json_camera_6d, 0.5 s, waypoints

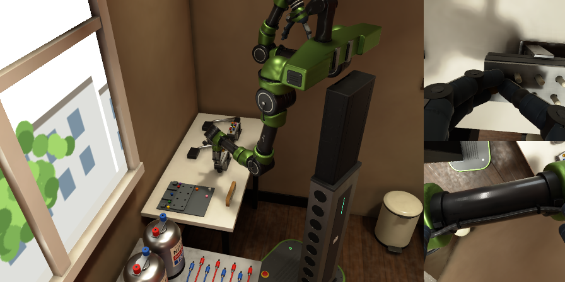R 405 -482 1748, 5 82 57, -71 -37 60, 126, tips 0 -75 146, 12 74 147, -12 74 147. L 35 113 2106, 3 84 55, 29 -53 80, 0, tips 0 12 145, 12 0 143, -12 -10 146. Base. Camera 2261, -5 -82 -58
{"right": {"position": [0.405, -0.482, 1.748], "rotation": [-0.705, 0.437, -0.558, -0.707, -0.375, 0.600], "gripper": 0.126, "thumb": [0.000, -0.075, 0.146], "index": [0.012, 0.074, 0.147], "middle": [-0.012, 0.074, 0.147]}, "left": {"position": [0.035, 0.113, 2.106], "rotation": [-0.956, -0.133, 0.263, 0.292, -0.531, 0.796], "gripper": 0.000, "thumb": [0.000, 0.012, 0.145], "index": [0.012, 0.000, 0.143], "middle": [-0.012, -0.010, 0.146]}, "base": [0.000, 0.000, 0.000]}

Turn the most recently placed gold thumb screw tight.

{"right": {"position": [0.406, -0.482, 1.748], "rotation": [-0.706, 0.438, -0.557, -0.707, -0.376, 0.599], "gripper": 0.126, "thumb": [0.000, -0.075, 0.146], "index": [0.012, 0.074, 0.147], "middle": [-0.012, 0.074, 0.147]}, "left": {"position": [0.036, 0.114, 2.107], "rotation": [-0.344, -0.529, 0.776, 0.939, -0.216, 0.269], "gripper": 0.000, "thumb": [0.000, -0.005, 0.137], "index": [0.012, 0.002, 0.142], "middle": [-0.012, 0.002, 0.141]}, "base": [0.000, 0.000, 0.000]}
